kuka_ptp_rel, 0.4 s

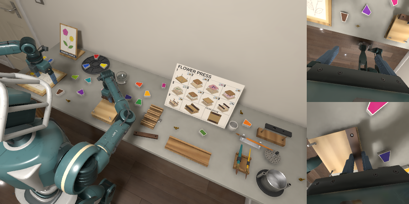R joints 73 1 -70 59 65 -98 -37, 542 9 76, 0 -1 -100, 100 0 0, 23. L joints -22 126 37 114 125 -85 42, 372 284 289, 0 0 -100, 0 -100 0, 110. Torso joints 412. Base. Camera -73 -529 1046, 58 23 -78, 42 -91 4

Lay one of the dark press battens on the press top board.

R: PTP_REL {A1 -0.42, A2 0.08, A3 -2.13, A4 -0.89, A5 0.79, A6 2.25, A7 -0.16}
R: GRIP(33.8)
